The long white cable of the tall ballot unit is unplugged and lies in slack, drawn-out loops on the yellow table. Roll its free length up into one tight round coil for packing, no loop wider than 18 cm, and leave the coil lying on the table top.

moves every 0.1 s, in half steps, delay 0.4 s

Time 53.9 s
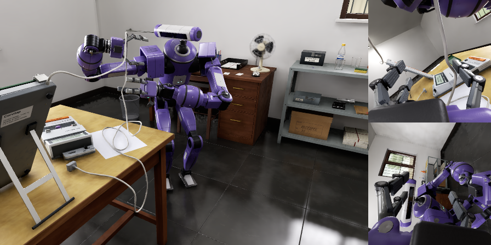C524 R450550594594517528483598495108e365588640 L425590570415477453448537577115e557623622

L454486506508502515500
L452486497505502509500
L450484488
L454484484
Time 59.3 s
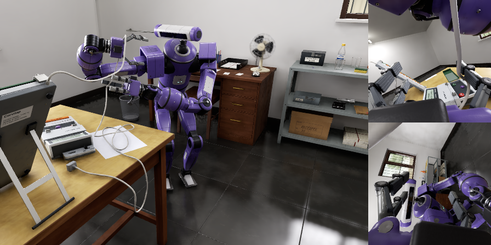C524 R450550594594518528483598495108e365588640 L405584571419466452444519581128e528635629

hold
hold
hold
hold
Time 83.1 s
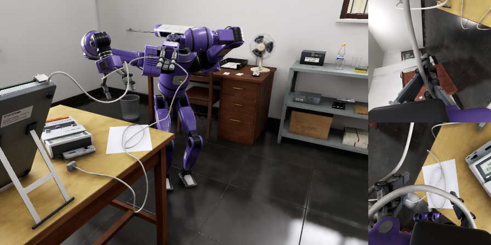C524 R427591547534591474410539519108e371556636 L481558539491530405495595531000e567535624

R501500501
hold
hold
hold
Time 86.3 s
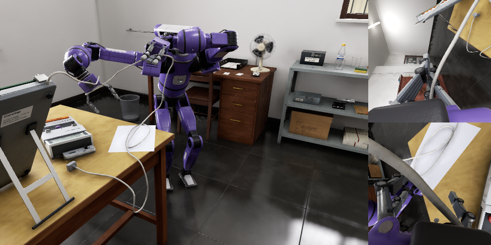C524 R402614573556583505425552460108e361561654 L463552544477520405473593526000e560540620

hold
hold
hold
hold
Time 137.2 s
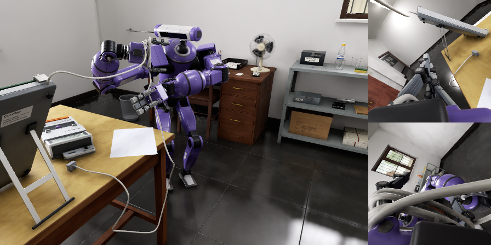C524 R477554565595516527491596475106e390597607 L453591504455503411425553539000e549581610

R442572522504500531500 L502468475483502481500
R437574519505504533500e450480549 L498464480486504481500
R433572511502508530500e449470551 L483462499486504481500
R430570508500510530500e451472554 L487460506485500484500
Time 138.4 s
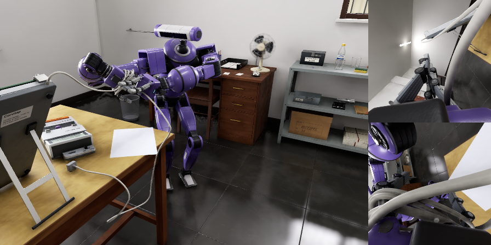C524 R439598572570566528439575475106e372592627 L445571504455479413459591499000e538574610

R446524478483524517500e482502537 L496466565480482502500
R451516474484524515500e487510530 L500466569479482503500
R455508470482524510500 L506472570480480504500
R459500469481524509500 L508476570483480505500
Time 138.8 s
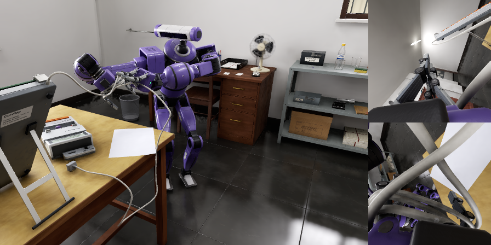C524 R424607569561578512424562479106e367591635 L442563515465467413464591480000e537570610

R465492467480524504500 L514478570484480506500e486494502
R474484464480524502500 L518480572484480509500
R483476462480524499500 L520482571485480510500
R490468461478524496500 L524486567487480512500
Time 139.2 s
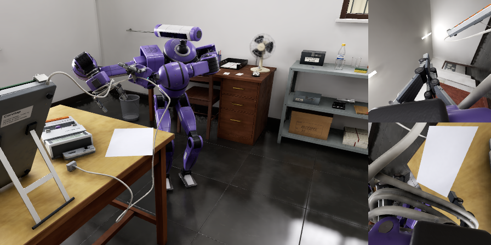C524 R414610563553584491416552485106e364593642 L442556531478454414466586462000e534570610

R498460462478522493500e503524500 L527488564486482515500e481506503
R505454461479522489500e506526492 L529494563486484515500e483504505
R514448458480520483500 L533496559486484515500e490514501
R518442457480518478500 L538500555489488515500e503536497
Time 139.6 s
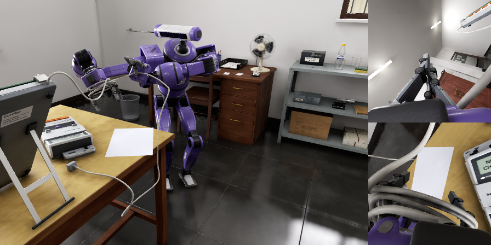C524 R409606555548582469413548493106e363596645 L445552546495443418468579448000e530570611

R523436456482518473500 L542506551491492514500e517548495
R527430455486516469500 L544510547491494514500e519548497
R537426457488512465500 L541514541492498512500e524546497
R541420459490510461500 L542518535495500512500e530548498
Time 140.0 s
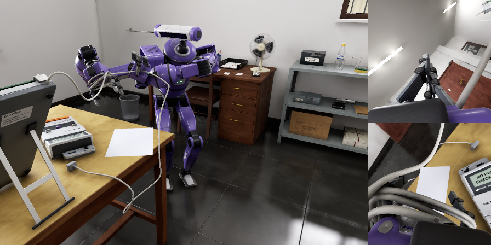C524 R413595547546572448414551494107e364600644 L450551559515434426467567434000e524573611

R546416462493504458500 L542524527496504511500e536550498
R553412464494500460500 L543526518496506511500e537554499
R557410465495498459500 L542532511498510510500e543556500
R563410471498494459500 L538534504499514508500e547556501
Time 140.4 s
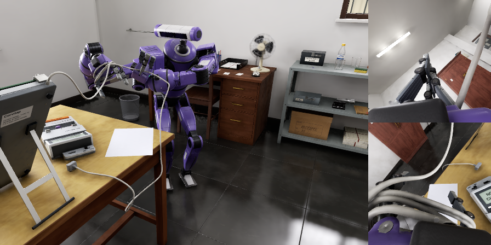C524 R422581540549554432421561492106e365601642 L459552567533431436464553423000e522584612

R564406473501490459500 L536538495498516507500e546558504
R564404476504486459500 L533546489501518504500e551562506
R565404477510482460500 L530554479503522500500e558568508
R473530505508504512500 L487488506501498492500e499480496
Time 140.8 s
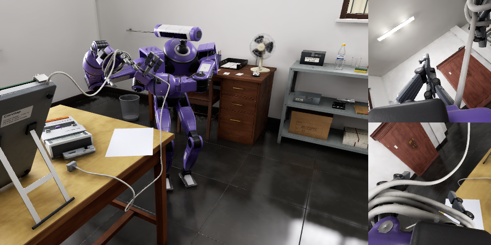C524 R436565534557532425434573482105e368600636 L468555569547433442458541419000e522595613

L499500501500500500500e500498500
L503506495e527526500
R510498494 L521514481502510496500
hold
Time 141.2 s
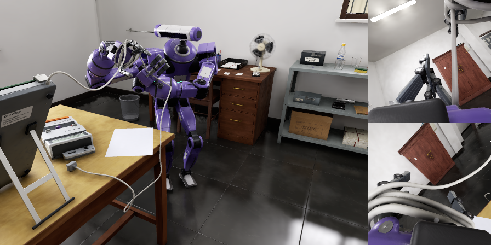C524 R451552532565510425449579467104e371599630 L475558564558441444451530418000e523604615

R494498505 L493498504
L493500504
hold
hold
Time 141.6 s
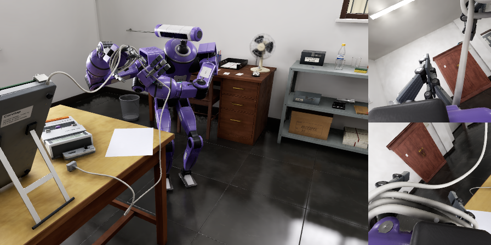C524 R444559533560522423440576474107e369600634 L476558563558441444450529418000e521604615

hold
hold
hold
R501498499
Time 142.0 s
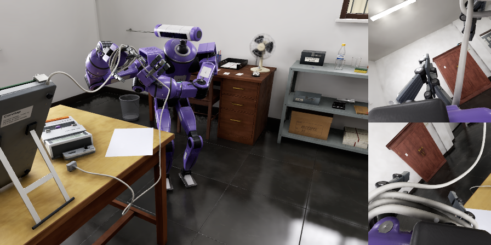C524 R443559533561522424440576475107e369599634 L475558564557441443450529419000e522604615

hold
hold
hold
hold
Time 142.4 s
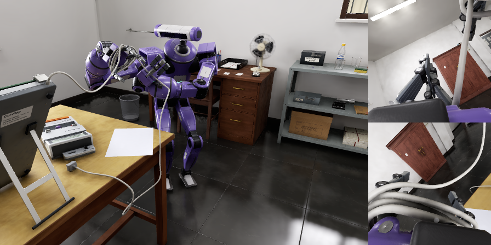C524 R443559533561522424440576475107e369599634 L475558564557440443450529419000e522604615

hold
hold
hold
hold
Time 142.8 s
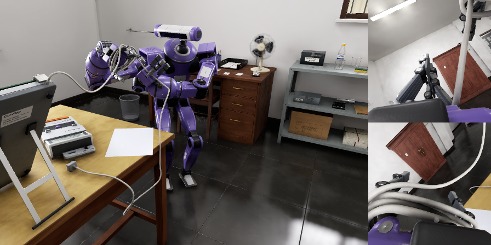C524 R443559533561522424440576475107e369599634 L475558564557440443450529419000e522604615

hold
hold
hold
hold
hold
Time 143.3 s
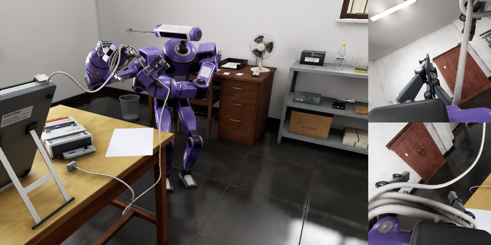C524 R443559533561522424440576475107e369599634 L475558564557440443450529419000e522604615

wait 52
L499502501499502499536
hold
hold
hold
hold
hold
hold
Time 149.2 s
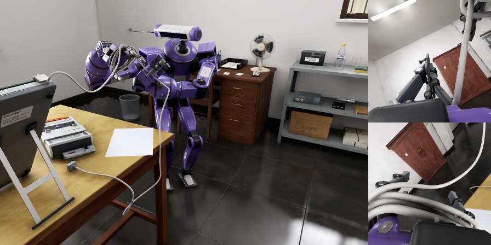C524 R443559533561522424440576475107e369599634 L475558564557440444450529418000e522604615

hold
hold
L493506495
L485510492e484516509
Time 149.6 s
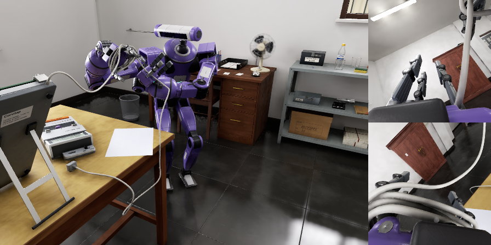C524 R443559533561523424441576475107e369599634 L475558564557440444450529419036e522605615

L484512490e478522511
L485512492e482518510
Le490510506
L497502500
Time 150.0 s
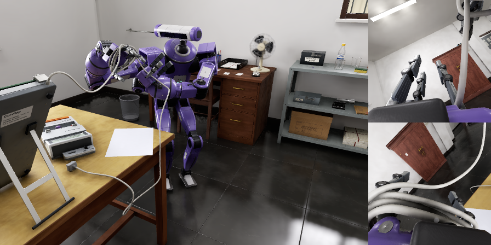C524 R443559533561523424441577475107e369599634 L474559563556440444450529419036e522605615

hold
hold
hold
hold
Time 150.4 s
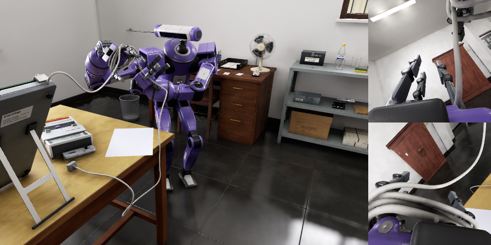C524 R443559533561523424441577475107e369599634 L472560562557440444450529419036e518608618

hold
R513478494496498490500 L509510474502508506500e502524509
R525458489494496478500 L519520449505516512500e503546516
R531450486494496476500 L524526439506520516500e506546516
R531454486496496477500 L521524442505520514500e511530509
R530454489494496476500 L518520442505520514500e515514502
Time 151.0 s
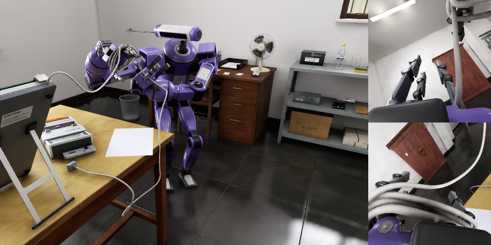C524 R443559533561523424441577475107e369599634 L472560562556440443450529419036e518608618

R530456489494494476500 L518522442505520514500e518508500
R530458489496494477500 L515520441505520514500
R530460492496494477500 L513518443505520514500
R530462495496492477500 L511516443506520516500
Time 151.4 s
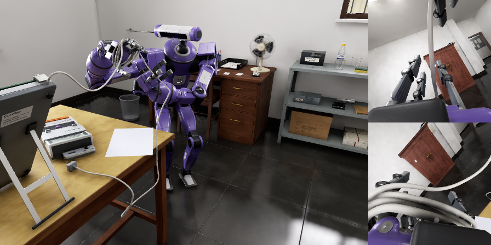C524 R449550531566509425455584470107e371598629 L476565550555448434437526427036e519616620

R530464495496492477500 L508516442506520516500
R531466496496490480500 L506514444505522514500
R531468499497490481500 L505514445505522514500
R530470503497488481500 L503512444506520516500
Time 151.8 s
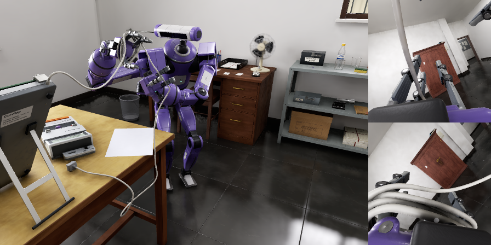C524 R456540528569494428472590466107e375598624 L480569537550456425424520438036e521617620

R529472506495486483500 L499510445506520516500e508486491
R529474509497484484500 L496510445505520514500
R528478510497484487500 L499508448505518514500
R517486507498490491500 L499504469504512510500
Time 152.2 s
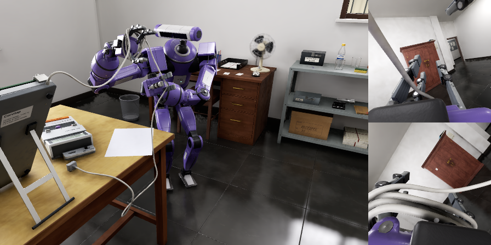C524 R462534528572482433487592462107e379600619 L481572526544464418415513449036e523617620

R505496503
L500500500
hold
hold
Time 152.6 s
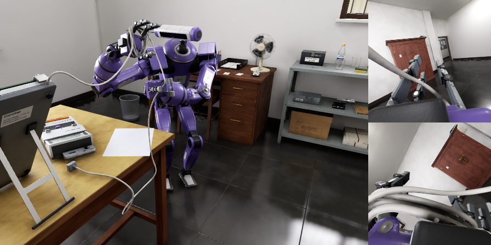C524 R469527529576470442504591459107e386604613 L482575513535473410407503463036e524614618

R511492506499492499500 L499512520510512494464
R522486516498484494500 L496524541521522487500
R530484519496482493500 L499526544523526487500
R526486520498480494500 L493524538522528486500e563528508
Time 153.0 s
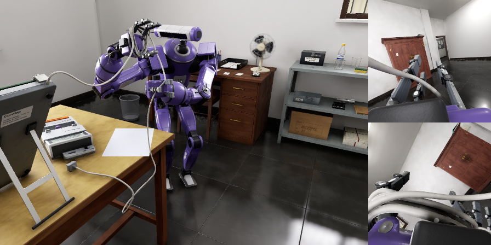C524 R470527530576469444507591459107e387605612 L482575512533474409406502465036e524614618

R523488520499480496500 L490524531521528484500
R523490523499480496500 L490524522521528484500
R524494524499478496500 L491520511518530484500
R521496524499478496500 L489518502518532484500
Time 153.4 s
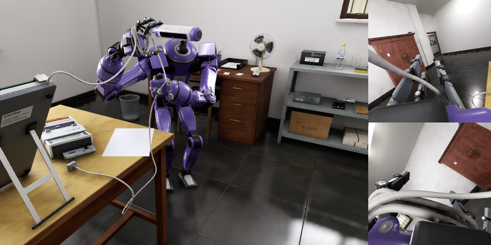C524 R474524532580465451514590458107e392609608 L481579518519484403403512479022e534622620

R520498525500478497500 L488518492518532484500
R518500527500476500500 L487514488515532484500e550464488
R517502528499476501500 L485514484514532482500e549454486
R515506529500476503500 L487514482514532482500e545450487
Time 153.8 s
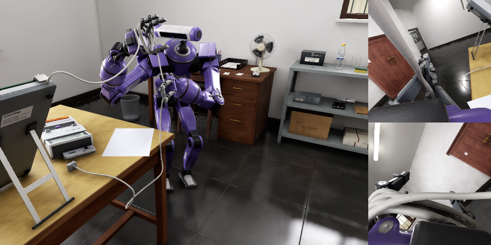C524 R479522537585462465523589460107e400612604 L479584523497498400403524503000e546624621

R510506523501480501500 L488510487511526488500e536458489
R505502512 L495506494506514495500e519478494
hold
hold
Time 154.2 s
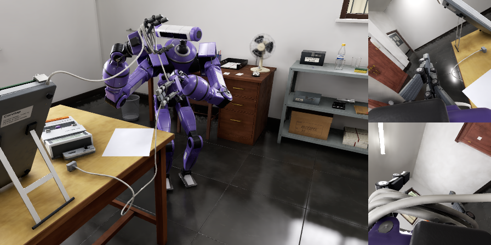C524 R483523543590460480531588464107e407615601 L476587521474511404410534528000e557618619

hold
R500500500500500500500 L500500500
hold
hold
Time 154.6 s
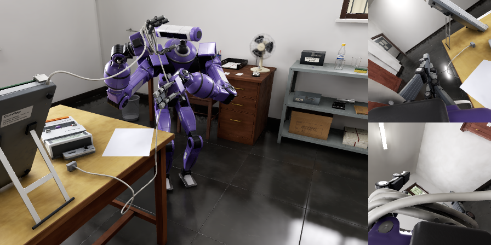C524 R484523546591460488534588467107e410616600 L474589519464518408416537540000e561612618

hold
hold
hold
hold
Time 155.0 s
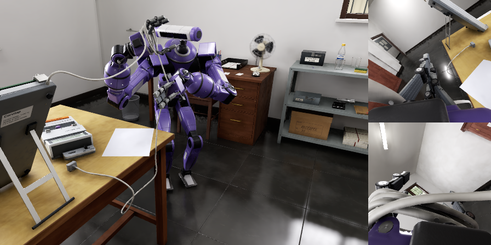C524 R484524546591460488534588467107e410616600 L474589519464518408416537540000e561612618

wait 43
R505506514501490504500 L492506494505514493500
R510512529501480507500 L485510489508528485500
R511518533502474509500 L485510486510534484500
R508522533501474510500 L485510486508536485500
R504526534501474513500 L485508486507536483500
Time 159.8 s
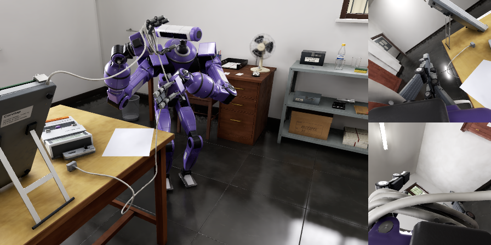C524 R484524546591460489534588467107e410616600 L474589519463519409417538542000e561612618

R502530536502474514500 L487508485507536483500
R498536537502474517500 L488508487507534483500
R495542539503472521500 L488508487504534483500
R489550539503472524500 L487506485503534482500
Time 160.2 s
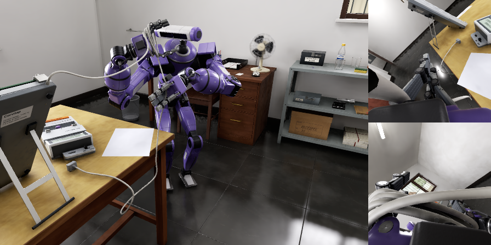C524 R486528554594466506534590474107e412616599 L470591516445529422435544562000e566601616

R486558539503474527500 L485506486501534483500
R479564537502476530500 L484502488498532483500
R474566537502478533500 L485504489497528481500
R471570534501480534500 L485500492495524483500
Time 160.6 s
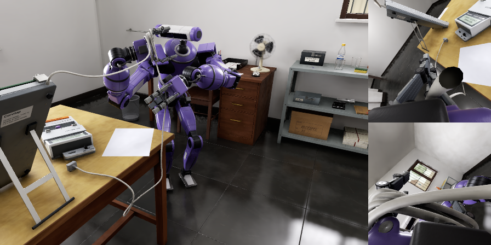C524 R485537562594478525527595482107e412615598 L468593513431540439459548577000e564589613

R466572530501482537500 L486500493494520484500
R462576526499486538500 L489498494492516485500
R459576523499488538500 L490496495491512487500
R455576518498492540500 L490492495489508488500
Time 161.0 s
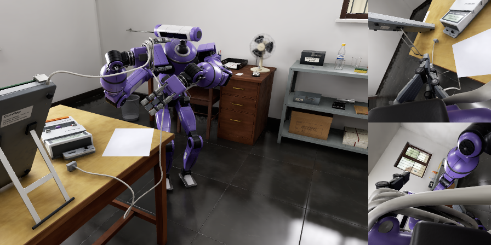C524 R480551570591498542509599486107e407613600 L464594510425549455484553583000e552584610

R452576513496496541500 L492490497488502489500
R450576510495500542500e449470529 L495488497485498492500
R449574505493504541500e432450541 L494486500485496495500
R445572501493508541500e425434551 L496484501485492498500
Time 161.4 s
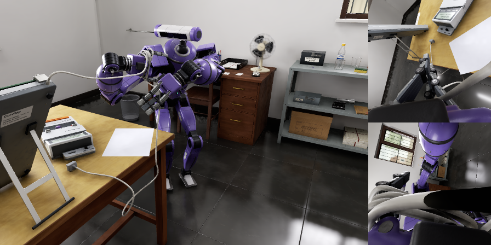C524 R472568575583521552484598485106e401610603 L461593509426554460500559581000e541578610

R442570498492512539500e427426554 L500480503483490499500
R444568494489514539500e439430551 L499480508482488500500
R443564487488518538500e447430552 L504478507480486502500
R443558481487522533500e454430551 L501476513479486503500
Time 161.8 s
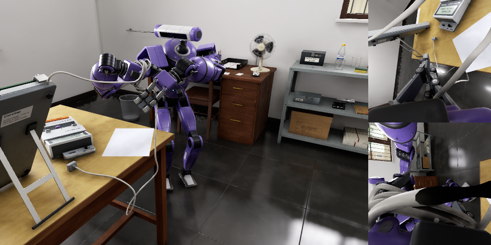C524 R461584576573546551458588480106e391604608 L458591509431553452501568573000e542578610

R443554478485524532500e461442550 L505474514477484501500
R446546473483526529500 L507472520477482504500
R448542468480528526500 L507470523474482507500
R450536464480530523500 L511470522473482508500
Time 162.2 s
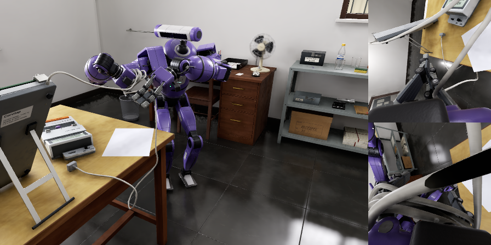C524 R449598574561568541434572477105e378589618 L456587512437545437494578562000e551578610

R454528460479530519500 L508466525472482511500e514542504
R460522461478530517500 L511466528471480512500e507548505
R461516459477530513500 L514466528471480512500
R463510458477530507500 L518464529471480512500
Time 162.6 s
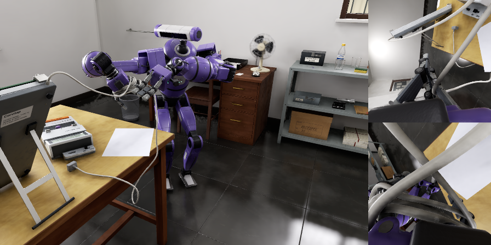C524 R437608568549584522418553480105e372579626 L457581516447530420485589543000e557580611

R467504457477530504500 L518466532471480512500
R473496454474530501500 L518466535471482515500
R476488455475530498500e490546516 L522466537469482517500
R477482453473530494500e495550510 L526468538469480517500
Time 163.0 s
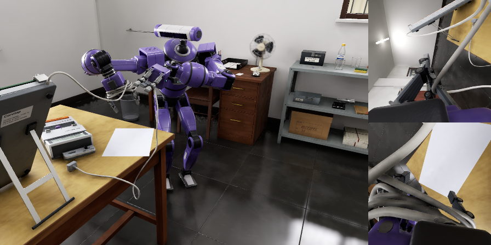C524 R429611560540592500409540489105e369578632 L458575522460507408473594519000e557591612

R483476451471528491500 L521472542471482515500
R492466451469526490500 L520474544471482515500
R496460453471526488500 L520480544474482515500
R501450453470524487500 L520484541476482516500
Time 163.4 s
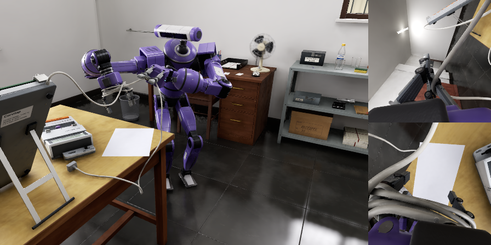C524 R424610551534591476406535501106e367583635 L461568530476483404462592493000e553602613

R507446454470522484500 L522488540481482514500
R513440457470520481500 L523492535484482515500e481518506
R517436459470516478500 L523494533488484513500e483512505
R522432462472514474500 L525502526493486514500e486516505
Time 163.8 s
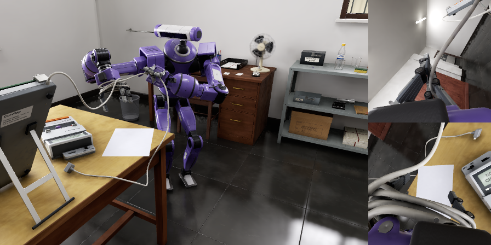C524 R423602540533581451410543510106e366590636 L466563539493462408455584469000e549611615

R525430465473512473500 L524508521498488513500e487518506
R530426468472508471500 L526514514503490513500e488516508
R534422472472504469500 L526516509506490513500
R538420477474502467500 L525520502511494512500
